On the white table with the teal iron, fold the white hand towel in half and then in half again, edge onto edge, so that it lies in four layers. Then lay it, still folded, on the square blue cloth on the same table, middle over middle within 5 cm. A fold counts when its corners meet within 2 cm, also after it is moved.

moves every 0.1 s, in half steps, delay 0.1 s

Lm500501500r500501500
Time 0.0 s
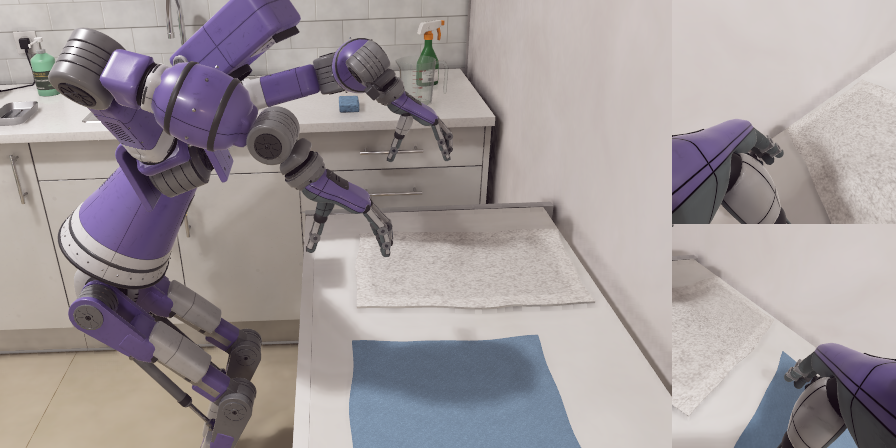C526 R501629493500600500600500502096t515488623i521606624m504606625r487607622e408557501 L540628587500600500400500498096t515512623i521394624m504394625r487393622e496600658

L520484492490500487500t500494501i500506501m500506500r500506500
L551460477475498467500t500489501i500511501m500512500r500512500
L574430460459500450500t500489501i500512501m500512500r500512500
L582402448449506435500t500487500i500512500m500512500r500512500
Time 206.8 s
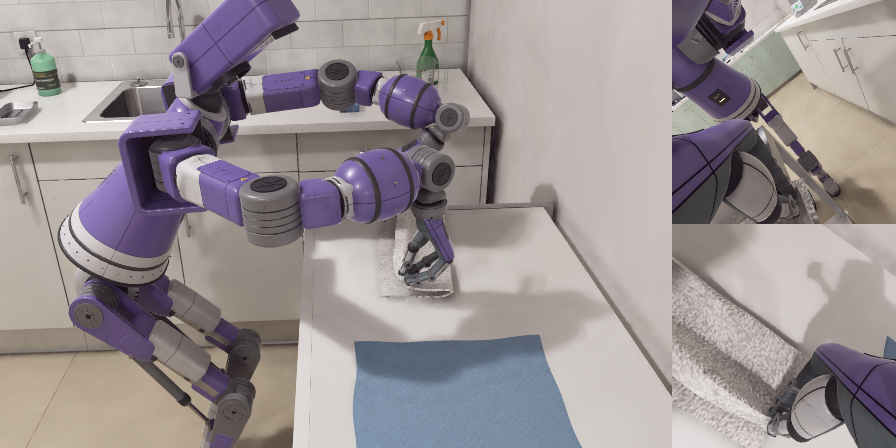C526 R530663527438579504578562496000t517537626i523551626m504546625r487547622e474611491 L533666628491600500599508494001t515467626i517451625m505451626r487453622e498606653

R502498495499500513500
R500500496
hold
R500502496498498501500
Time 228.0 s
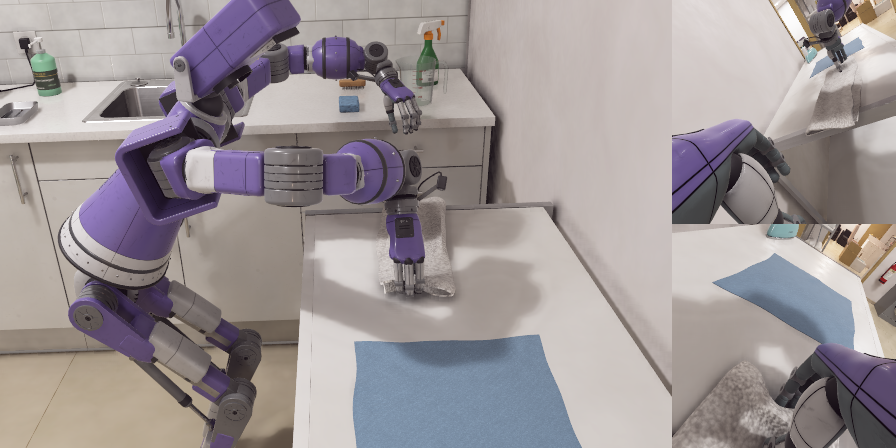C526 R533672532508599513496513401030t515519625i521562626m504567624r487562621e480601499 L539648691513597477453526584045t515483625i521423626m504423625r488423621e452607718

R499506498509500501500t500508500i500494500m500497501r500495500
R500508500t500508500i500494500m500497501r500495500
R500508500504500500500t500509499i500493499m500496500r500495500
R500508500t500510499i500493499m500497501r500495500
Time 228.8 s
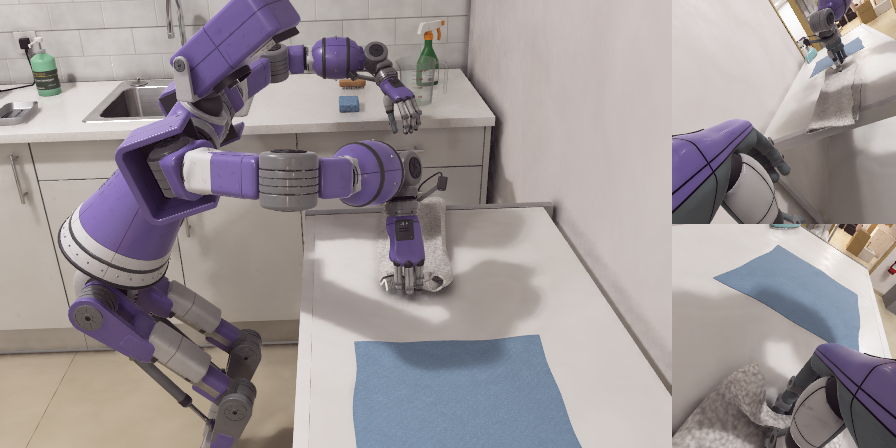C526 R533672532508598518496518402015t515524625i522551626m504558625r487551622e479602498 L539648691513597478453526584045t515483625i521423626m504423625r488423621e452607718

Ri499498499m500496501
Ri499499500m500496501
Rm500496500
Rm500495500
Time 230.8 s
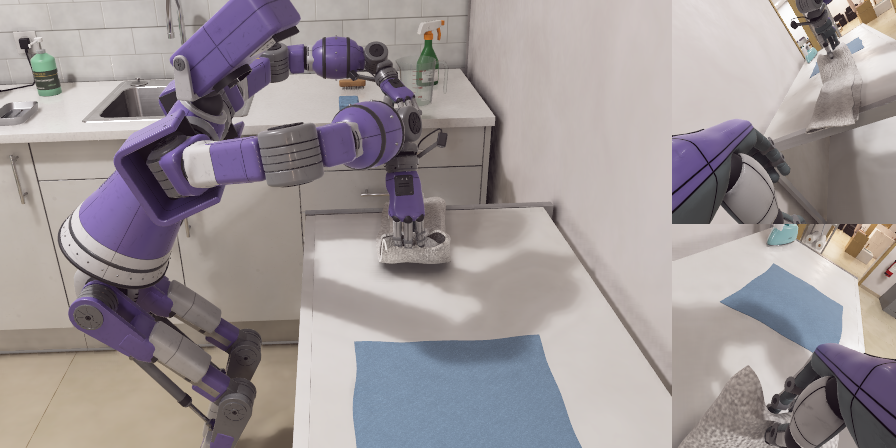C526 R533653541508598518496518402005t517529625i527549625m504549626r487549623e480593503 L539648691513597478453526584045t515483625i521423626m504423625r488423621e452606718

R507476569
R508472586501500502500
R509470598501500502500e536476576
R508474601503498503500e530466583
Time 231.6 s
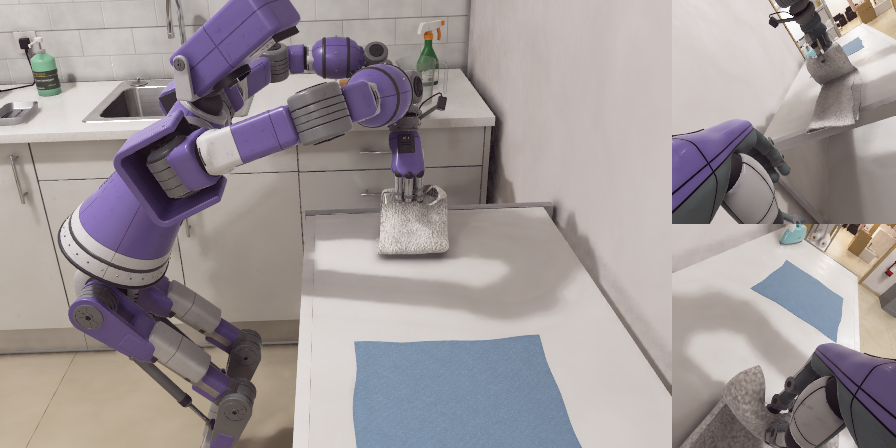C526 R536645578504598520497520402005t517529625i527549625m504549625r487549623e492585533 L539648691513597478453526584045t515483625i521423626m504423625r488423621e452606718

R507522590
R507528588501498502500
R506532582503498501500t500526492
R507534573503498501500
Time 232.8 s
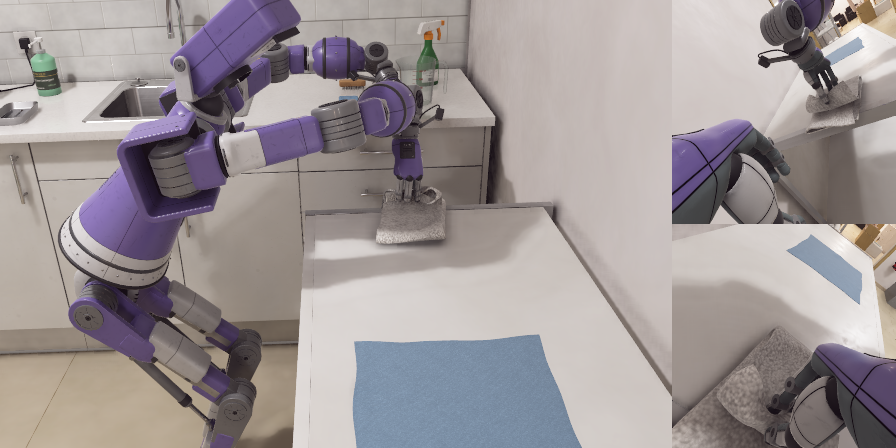C526 R539664613501597523498523403005t517529625i527549625m504549626r487549623e498605566 L539648691513597478453526584045t515483625i521423626m504423625r488423621e452607718

R499512509
hold
hold
hold
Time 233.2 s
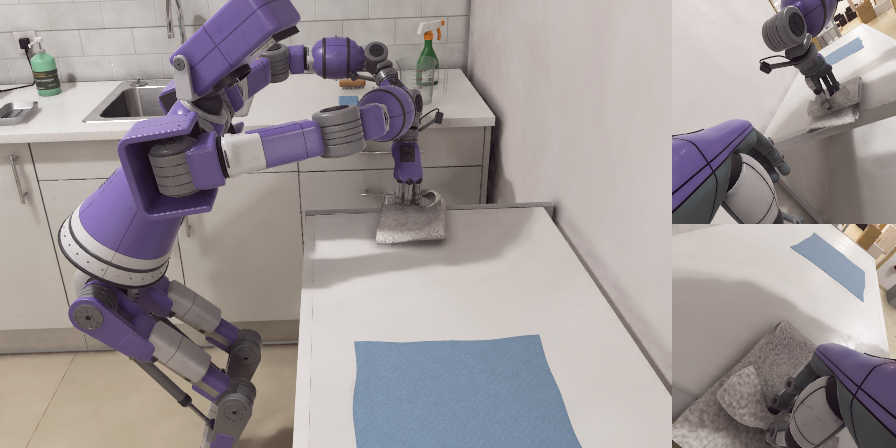C526 R539666614500597523499523403005t517529625i527549625m504549626r487549622e498606567 L539648691513597478453526584045t515483625i521423626m504423625r488423621e452607718

hold
R504500500502498499500
R509500501504494498500
R511500500504492500500
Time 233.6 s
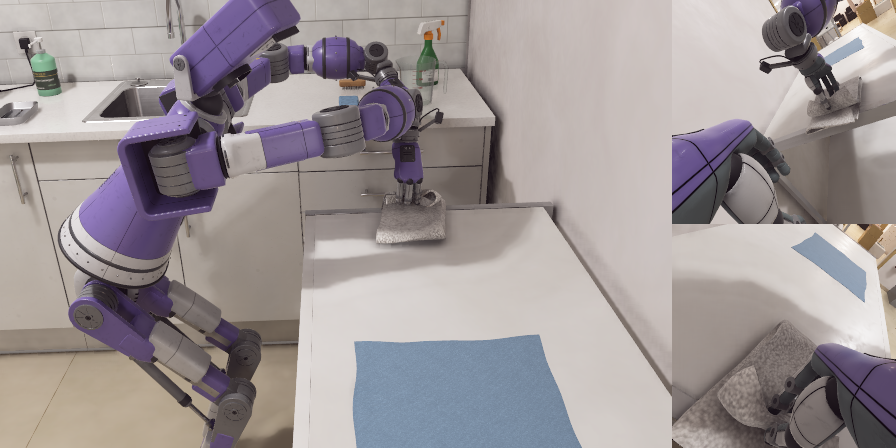C526 R540666614500597524500524403005t517529625i527549625m504549626r487549622e498606567 L539648691513597478453526584045t515483625i521423626m504423625r488423621e452607718

R510502502504492500500
R506506504504494500500t499517495i494494498m500502499r500506500
R502506506t498501498i495511501m500512500r499516501e501512497
R500504506503500501500t498490499i496525501m500523500r500526500e500518496
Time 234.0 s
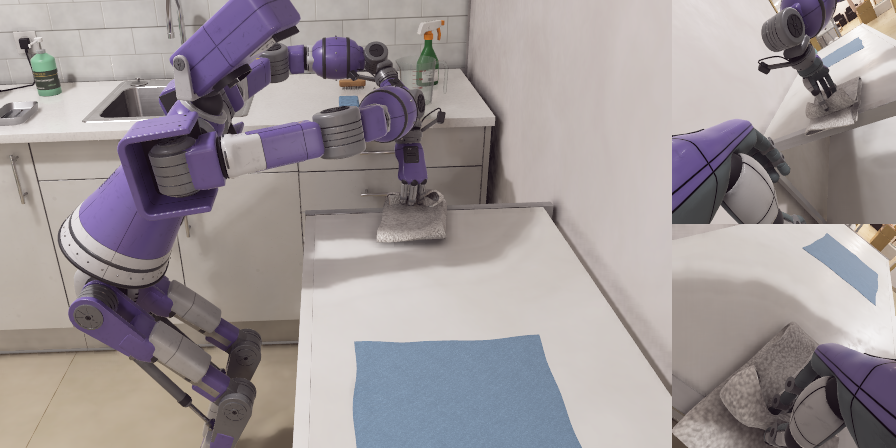C526 R541666615499596526504526404008t516529625i524552626m504553625r487554622e499607566 L539648691513597478453526584045t515483625i521423626m504423625r488423621e452607718

R500502506504500500500t499487499i498525499m501520500r500520499 Le502496499
R500498511506500500500t499487500i498520498m501516499r501510498
R502496514506500500500t500494500i498512498m500509500r501506499
R501498519509500501500i498507499
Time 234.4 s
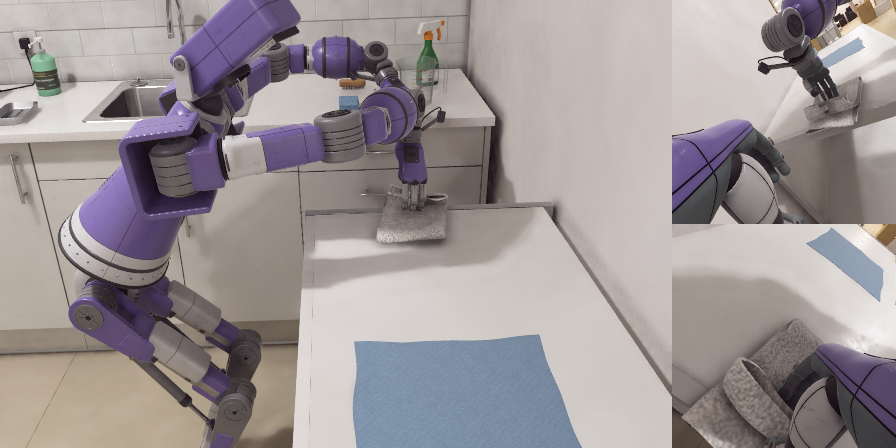C526 R541666617499595530504530405045t515516624i521577625m504575625r487574621e499609566 L539648691513597478453526584045t515483625i521423626m504423625r488423621e452606718

R502496525511500500500t500501500
R502496532515500500500t500501500
R502498536518500501500i500499500r500501500
R504498535518500501500i501498500
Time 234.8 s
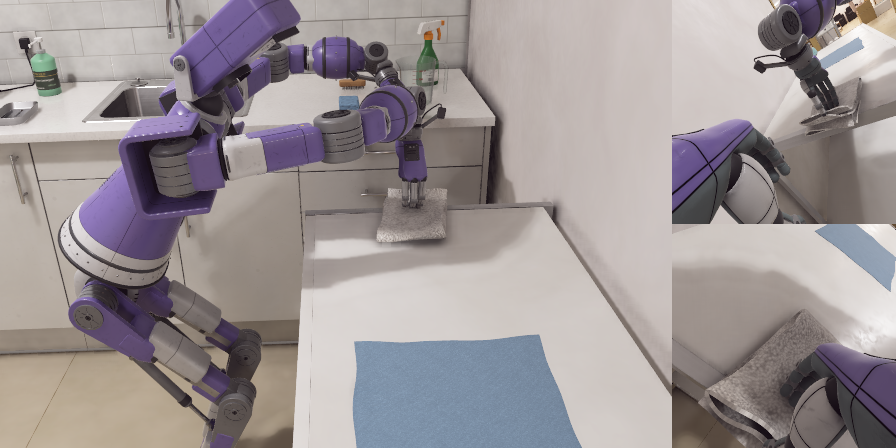C526 R542665624499592539504539408047t515517624i520581624m504577625r488577621e498609568 L539648691513597478453526584045t515483625i521423626m504423625r488423621e452606718

R503496538518500501500t500504500i501499501m500499500r500497500
R504494540t500508499i501496500m500497499
R504496540506500500500t500511498i500495500m500496499
R503496538t500497500i500496500m500501500r500502500
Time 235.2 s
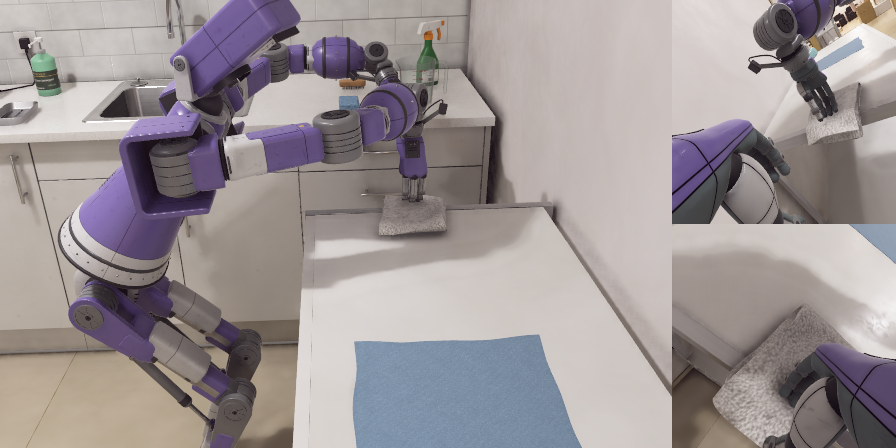C526 R543664632498589546504546411038t515524623i521578625m504575625r488574621e497610573 L539648691513597478453526584045t515483625i521423626m504423625r488423621e452606718

R502496532i500498501r500503500
R503492527i500500501
R503488523
R501482517
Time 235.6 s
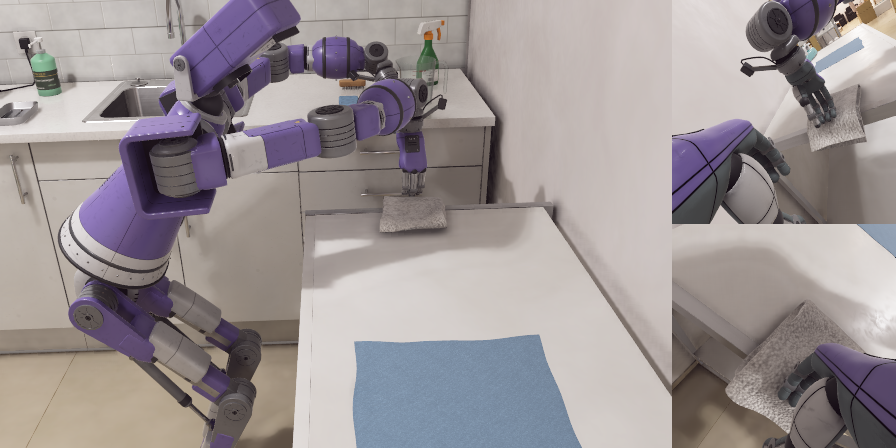C526 R543663638498588547504547412044t515517624i521576626m504577625r488577621e494610581 L539648691513597478453526584045t515483625i521423626m504423625r488423621e452606718

R500474511
R500466500
R499462492e501472493
R501474491
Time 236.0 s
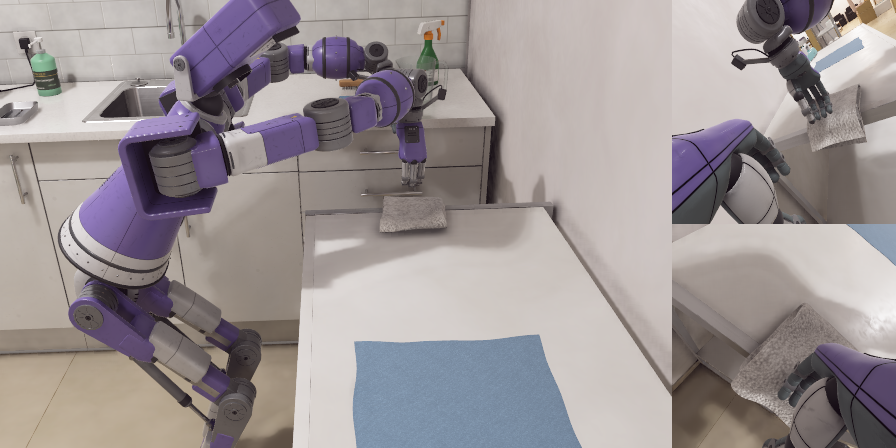C526 R543656638498588547504547412044t515517624i521577626m504577625r488577621e493606583 L539648691513597478453526584045t515483625i521423626m504423625r488423621e452606718

hold
hold
hold
hold
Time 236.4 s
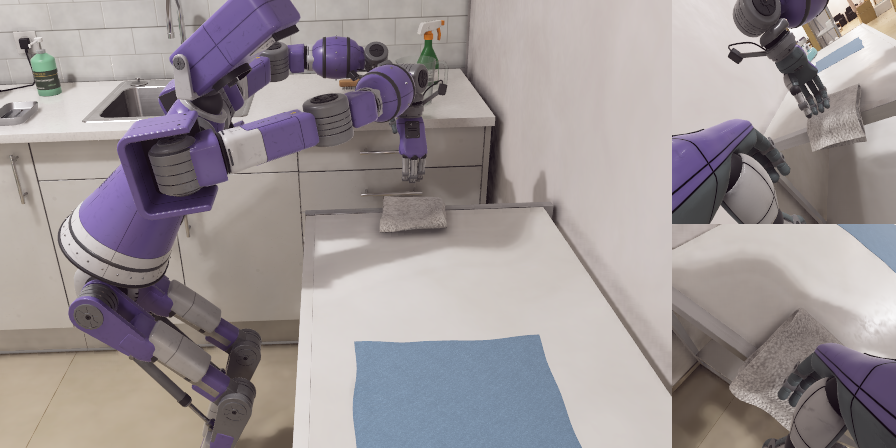C526 R543655638498588547504547412044t515517624i521577626m504577625r488577621e493605582 L539648691513597478453526584045t515483625i521423626m504423625r488423621e452606718

hold
hold
hold
hold
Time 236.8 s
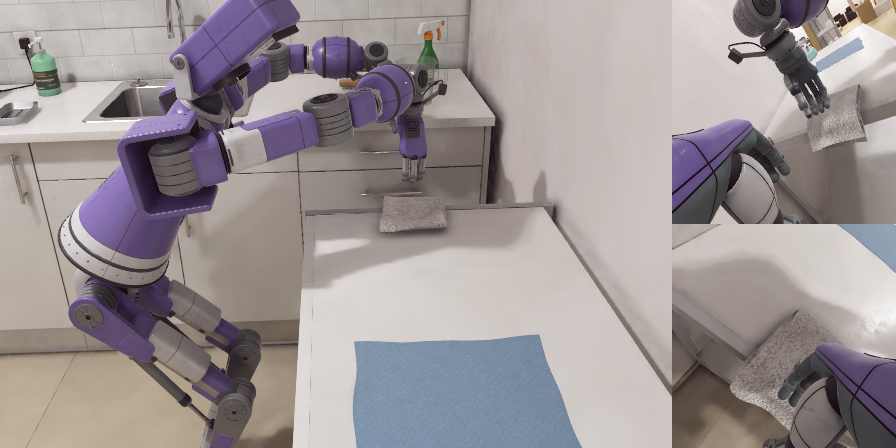C526 R543655638498588547504547412044t515517624i521577626m504577625r488577621e493605582 L539648691513597478453526584045t515483625i521423626m504423625r488423621e452606718

hold
hold
hold
hold
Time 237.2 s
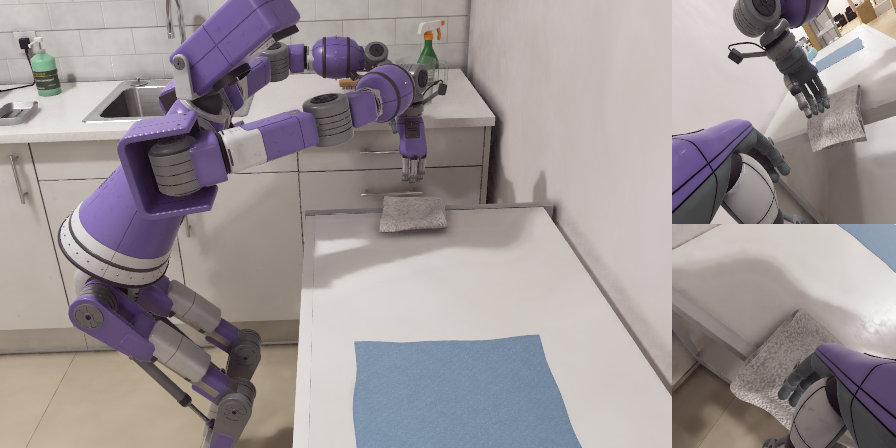C526 R543655638498588547504547412044t515517624i521577626m504577625r488577621e493605582 L539648691513597478453526584045t515483625i521423626m504423625r488423621e452606718

R500498496497488499500
R502496490492472497500
R505492485486454493500
R506490482482442492500
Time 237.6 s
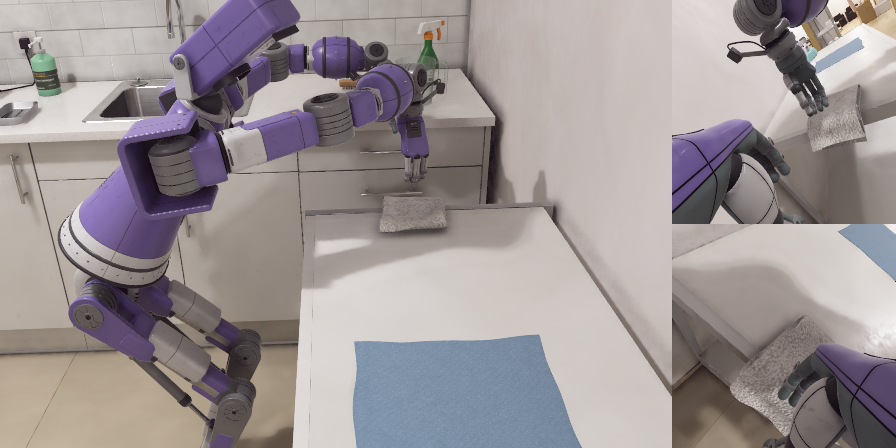C526 R543654636493591541521542412044t515517624i521577626m504577625r488577621e493604581 L539648691513597478453526584045t515483625i521423626m504423625r488423621e452606718

R507490480479434491500
R505492481479432491500
R503494477482430488500
R502494478484430487500
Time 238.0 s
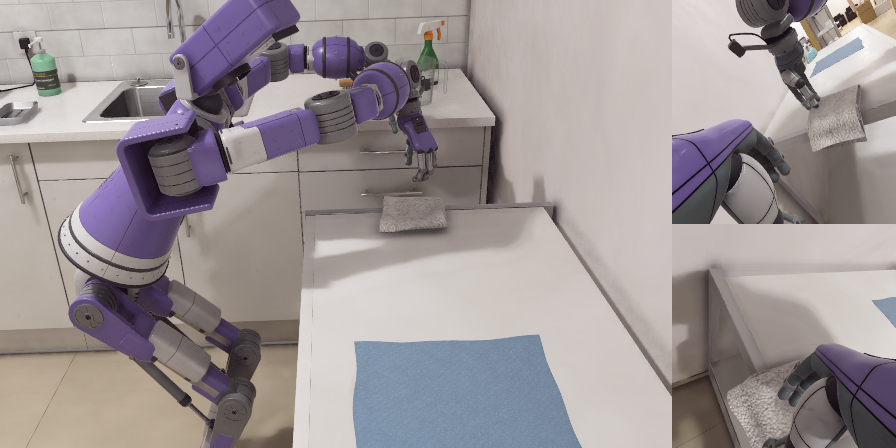C526 R544653631484596522563527427044t515517624i521577626m504577625r488577621e495601575 L539648691513597477453526584045t515483625i521423626m504423625r488423621e452606718

R502494473488430488500
R500496474492430486500e518500423
R499498472494430485500e517514417
R498500475494430485500e511514417
